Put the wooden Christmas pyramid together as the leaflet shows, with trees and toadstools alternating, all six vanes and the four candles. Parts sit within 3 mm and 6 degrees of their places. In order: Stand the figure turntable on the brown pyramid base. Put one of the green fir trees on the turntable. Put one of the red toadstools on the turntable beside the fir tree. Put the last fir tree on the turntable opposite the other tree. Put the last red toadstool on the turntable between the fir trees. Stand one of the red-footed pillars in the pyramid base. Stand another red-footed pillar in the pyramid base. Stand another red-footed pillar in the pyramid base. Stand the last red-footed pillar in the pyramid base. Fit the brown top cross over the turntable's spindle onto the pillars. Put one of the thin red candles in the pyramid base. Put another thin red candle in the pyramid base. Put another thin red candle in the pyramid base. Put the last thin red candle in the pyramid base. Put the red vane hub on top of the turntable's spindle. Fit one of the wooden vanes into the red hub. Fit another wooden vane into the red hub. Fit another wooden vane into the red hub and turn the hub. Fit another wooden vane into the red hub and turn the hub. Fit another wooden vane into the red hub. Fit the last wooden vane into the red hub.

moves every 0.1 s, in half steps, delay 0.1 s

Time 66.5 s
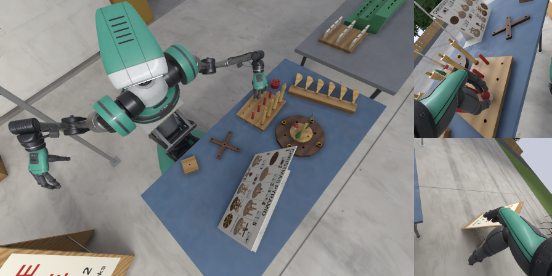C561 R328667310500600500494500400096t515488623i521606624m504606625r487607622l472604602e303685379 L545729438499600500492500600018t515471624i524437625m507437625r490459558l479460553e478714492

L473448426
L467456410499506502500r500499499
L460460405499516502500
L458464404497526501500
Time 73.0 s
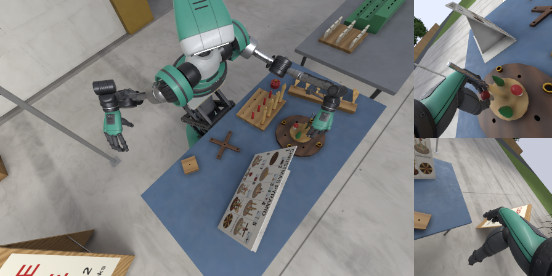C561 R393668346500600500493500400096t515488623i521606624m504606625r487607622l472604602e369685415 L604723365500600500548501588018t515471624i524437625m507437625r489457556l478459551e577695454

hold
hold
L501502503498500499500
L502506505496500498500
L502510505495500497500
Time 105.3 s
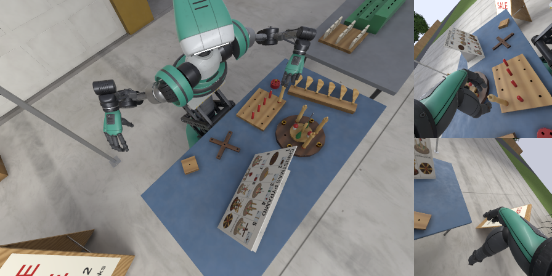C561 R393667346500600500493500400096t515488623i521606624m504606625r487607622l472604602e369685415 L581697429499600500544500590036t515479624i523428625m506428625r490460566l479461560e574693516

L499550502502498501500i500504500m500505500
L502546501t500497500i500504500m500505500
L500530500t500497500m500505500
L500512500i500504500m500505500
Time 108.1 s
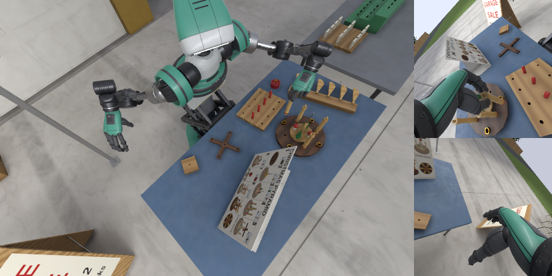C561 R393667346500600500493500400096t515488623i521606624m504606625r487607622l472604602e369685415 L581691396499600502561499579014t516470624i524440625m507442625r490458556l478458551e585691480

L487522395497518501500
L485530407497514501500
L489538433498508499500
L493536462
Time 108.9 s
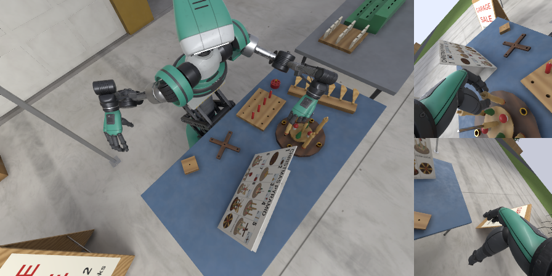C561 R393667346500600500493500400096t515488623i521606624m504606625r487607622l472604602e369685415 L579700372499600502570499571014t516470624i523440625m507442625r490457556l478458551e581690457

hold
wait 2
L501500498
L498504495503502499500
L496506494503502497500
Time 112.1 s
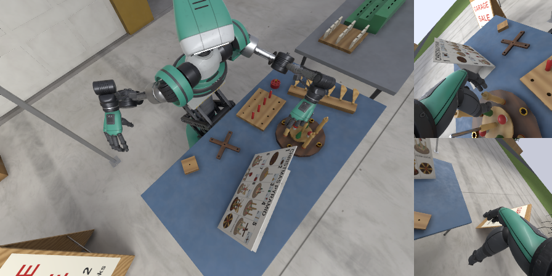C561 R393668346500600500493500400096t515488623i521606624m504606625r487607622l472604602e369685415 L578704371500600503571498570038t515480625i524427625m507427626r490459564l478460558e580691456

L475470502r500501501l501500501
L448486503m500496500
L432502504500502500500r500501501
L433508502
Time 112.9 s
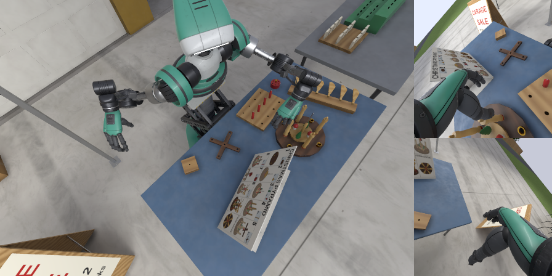C561 R393668346500600500493500400096t515488623i521606624m504606625r487607622l472604602e369685415 L563699372501600503573497568065t515494625i524413625m506413626r490460566l479461559e579693456

hold
Le509488509
Le520470518
Le528456526
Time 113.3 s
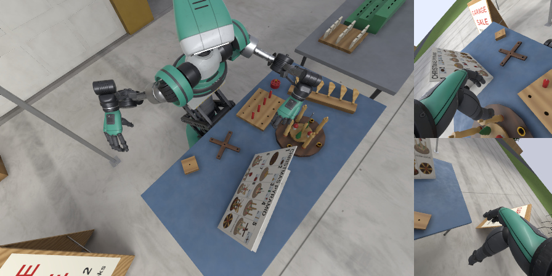C561 R393668346500600500493500400096t515488623i521606624m504606625r487607622l472604602e369685415 L563699372501600503573497568065t515494625i524413625m506413626r490460566l479461559e580692456

L500500500e528452526
Le524450524
Le520452523
hold
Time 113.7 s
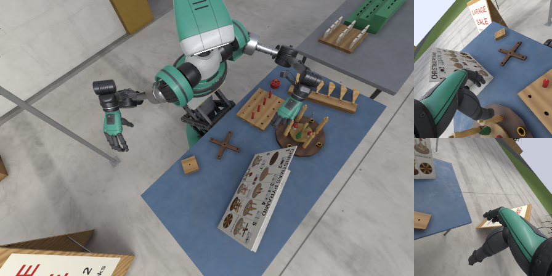C561 R393668346500600500493500400096t515488623i521606624m504606625r487607622l472604602e369685415 L563699372501600503573497568065t515494625i524413625m506413626r490460566l479461559e585683461

hold
hold
L498500499
L477510498499502502500
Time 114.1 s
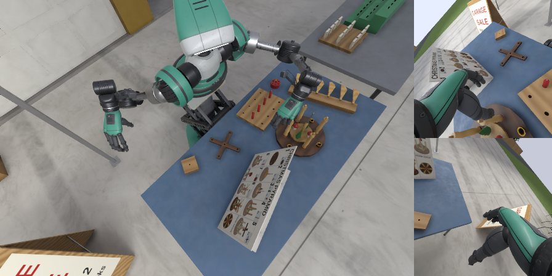C561 R393668346500600500493500400096t515488623i521606624m504606625r487607622l472604602e369685415 L563699372501600503573498568065t515494625i524413625m506413626r490460566l479461559e586679462

L452520495499506502500
L426534494500512500500
L411540492500514500500
L401546490500516500500e485520475
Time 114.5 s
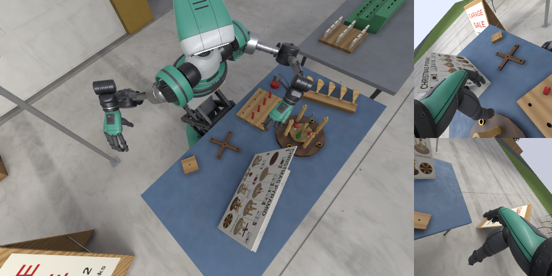C561 R393667346500600500493500400096t515488623i521606624m504606625r487607622l472604602e369685415 L553704371500600503576498564065t515494625i524413625m506413626r490460566l479461559e585682461

L400544492499518502500
L402544492497518501500
L402546492497518501500
L401546490499518502500
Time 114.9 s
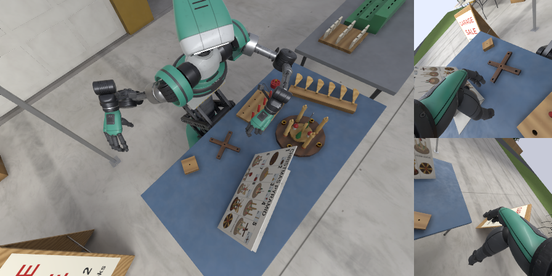C561 R393668346500600500493500400096t515488623i521606624m504606625r487607622l472604602e369685415 L531715369500600502584499554065t515494625i524413625m506413626r490460566l479461559e580688453

L401544490499520502500
L403546491499520502500
L403546491497518501500
L402548492497516501500
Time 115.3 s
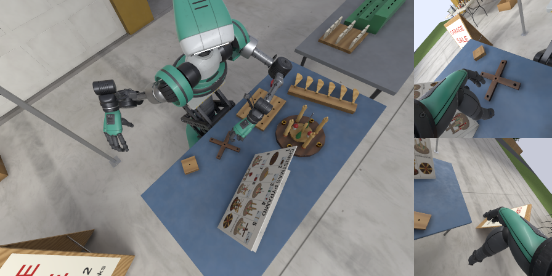C561 R393668346500600500493500400096t515488623i521606624m504606625r487607622l472604602e369685415 L513723367500600502590499543065t515494625i524413625m506413626r490460566l479461559e575692447

L407548492497516501500e462518458
L426552494500514500500
L450554494500510500500
L472540498
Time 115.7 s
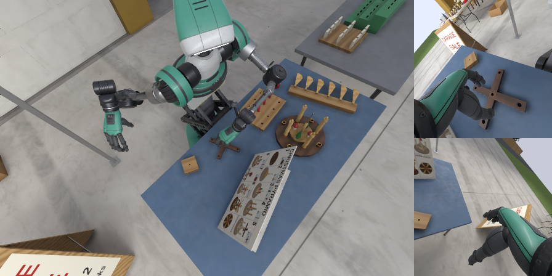C561 R393668346500600500493500400096t515488623i521606624m504606625r487607622l472604602e369685415 L495734365500600502594499533065t515494625i524413625m506413626r490460566l479461559e566697437

L487520499497502501500
hold
L498502499
hold
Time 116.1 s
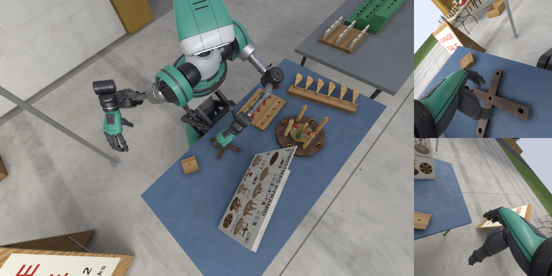C561 R393667346500600500493500400096t515488623i521606624m504606625r487607622l472604602e369685415 L494737365500600501595500532065t515494625i524413625m506413626r490460566l479461559e565698437

hold
hold
L501510503500502500500t500498500i500503500m500503500
L502520505503502499500t500496500i500505500m500505500
L502528505i500505500m500505500
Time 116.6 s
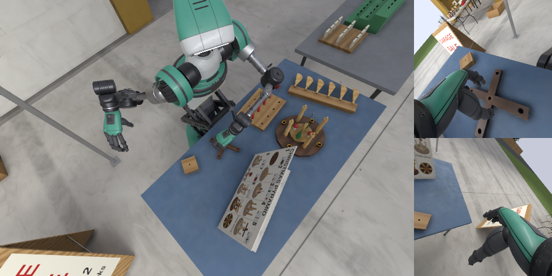C561 R393668346500600500493500400096t515488623i521606624m504606625r487607622l472604602e369685415 L494738365500600501595500531063t515493625i524415625m506415626r490460566l479461559e565699437

L502524501500500500500t500496500i500505500m500505500
L500516500t500496500i500505500m500505500
Li500505500m500505500
Lt500496500i500505500m500506500
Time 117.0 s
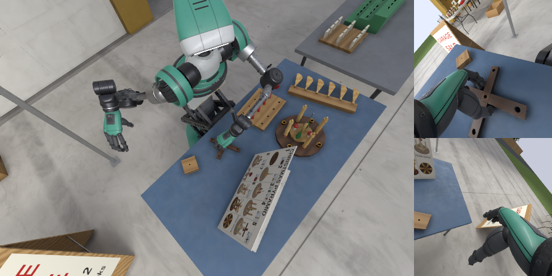C561 R393668346500600500493500400096t515488623i521606624m504606625r487607622l472604602e369685415 L494743365500600501595500531050t515487625i524422625m506422626r490460566l479461559e564701438

Lt500496500i500505500m500506500
Lt500501500i500505500m500506500
Lt500496499i500502499m500502499
Lt500488498i499503499m500503498r500500498l500500498
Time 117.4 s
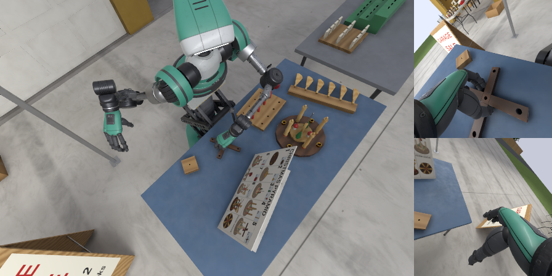C561 R393668346500600500493500400096t515488623i521606624m504606625r487607622l472604602e369685415 L494743365500600501595500531046t515488625i524426626m506427626r490460566l479461559e564701438

Lt501480497i499505499m500505498r500500497
Li499507499m500507498r500500497l501500497
Lt501483498i500510499m500510498r500500497
Lr500500497l501499498
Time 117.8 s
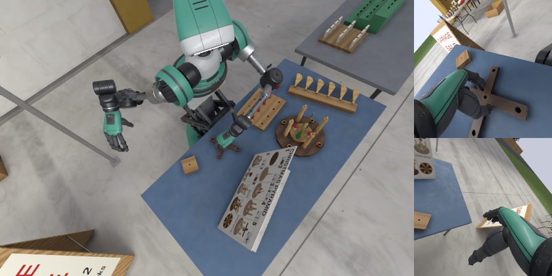C561 R393668346500600500493500400096t515488623i521606624m504606625r487607622l472604602e369685415 L494743366500600501595500531042t515483624i523426625m507426625r490460562l479461556e564701438

Lr500500497l500500498
Lt501482497r500500497l500500498
L503488499
L509470500500498500500r500499497l500499498
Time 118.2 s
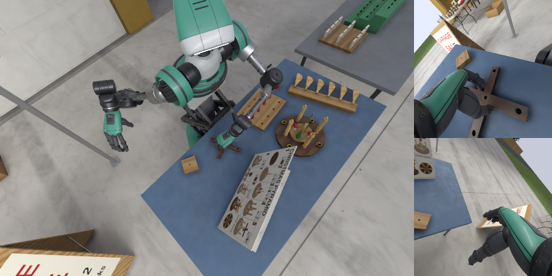C561 R393668346500600500493500400096t515488623i521606624m504606625r487607622l472604602e369685415 L494742365500600501595500531042t515484624i523427625m507427625r490460559l479460554e564701438

L524444500500496500500
L546424501500494500500
L565412501500490500500m498508497r500499499l500499499
L575412499500490500500
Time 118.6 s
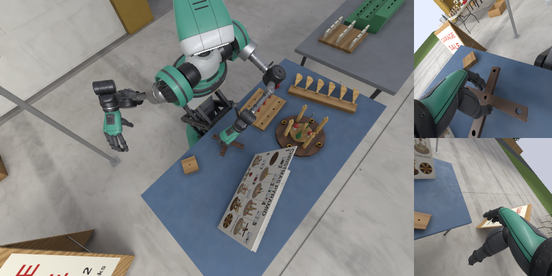C561 R393668346500600500493500400096t515488623i521606624m504606625r487607622l472604602e369685415 L500731366500600501594500534042t515484624i523427625m507427625r490459557l478459552e567697439

L580416499502488501500
L581418500502488501500t502482497r500499499l500499499e535456520
L583420501501488498500
L586422500501488498500
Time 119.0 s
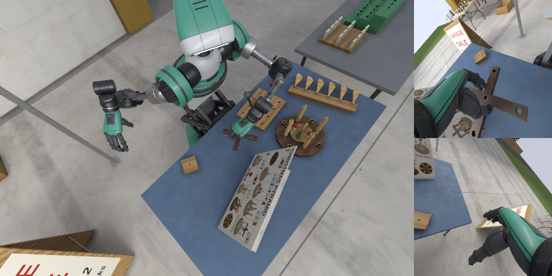C561 R393668346500600500493500400096t515488623i521606624m504606625r487607622l472604602e369685415 L518712366500600501590500543042t515484624i523427625m506427625r490458556l478458551e576687445

L588426501500488500500
L591428502502486501500
L595432504500486500500
L597436505501486498500
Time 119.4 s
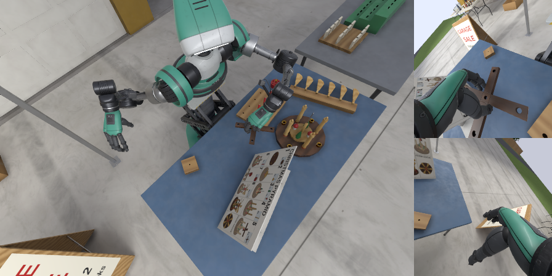C561 R393668346500600500493500400096t515488623i521606624m504606625r487607622l472604602e369685415 L534699366499600501587500550042t516484625i523427625m506427625r490458556l478458551e580682448

L599442506501488498500
L602448507500488500500
L607456507500486500500e515468520
L609464508501486498500e513468519
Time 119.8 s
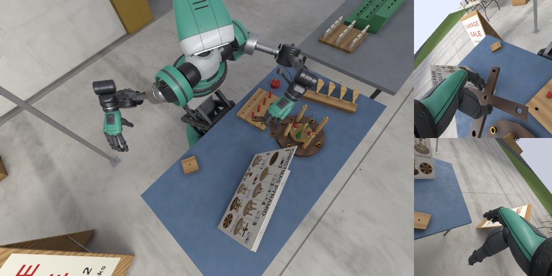C561 R393668346500600500493500400096t515488623i521606624m504606625r487607622l472604602e369685415 L554688367499600501582500557042t516484625i523427625m506427625r490458556l478458551e583676452

L610468509501488498500e509470513
L612474510500488500500e506474507
L615480509500488500500e503474503
L615488509501490498500e499476497
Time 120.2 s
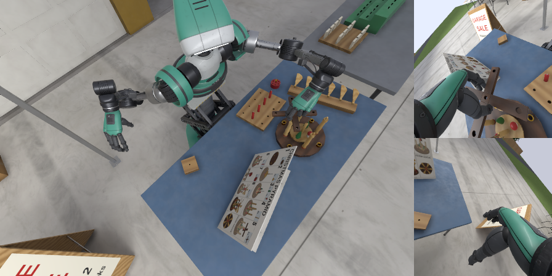C561 R393667346500600500493500400096t515488623i521606624m504606625r487607622l472604602e369685415 L577682369499600501576500564042t516484625i523427625m506427625r490458556l478458551e585670455

L600498508501492498500e499478493
L574514506501492498500
L547518504
L523516502
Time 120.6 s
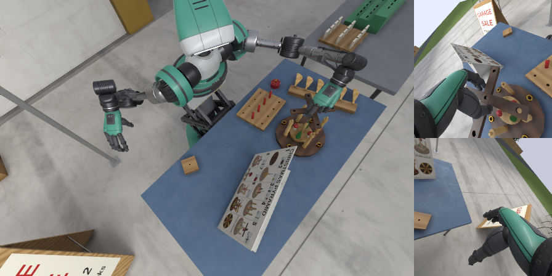C561 R393668346500600500493500400096t515488623i521606624m504606625r487607622l472604602e369685415 L595683371499600502572500569042t516484625i523427625m506427625r490458556l478458551e585666454

L508506502
L502502501
hold
hold
hold
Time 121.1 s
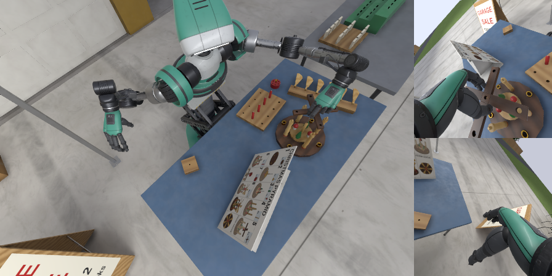C561 R393668346500600500493500400096t515488623i521606624m504606625r487607622l472604602e369685415 L597684371499600502572499569042t516484625i523427625m506427625r490458556l478458551e585667454

hold
L498506499
L497514497501500503500t500482496m499508498r499499500
L497520497
L498520499
L500520500
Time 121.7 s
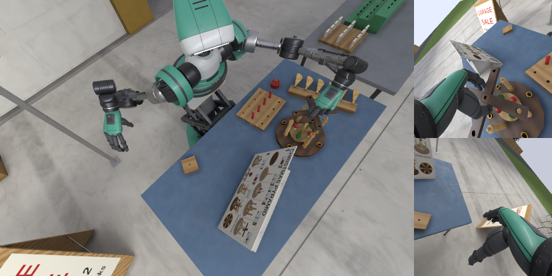C561 R393668346500600500493500400096t515488623i521606624m504606625r487607622l472604602e369685415 L597687371498600502572500569042t515484624i523427625m506427625r490457556l478458551e585668454

L500520500
L500520500
L500520500
L502520501
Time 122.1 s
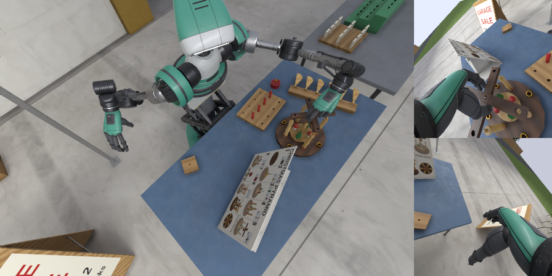C561 R393667346500600500493500400096t515488623i521606624m504606625r487607622l472604602e369685415 L596691371498600502572500569042t515484624i523427625m506427625r490457556l478458551e585670455

L502520501
L502518501
L500518500
hold
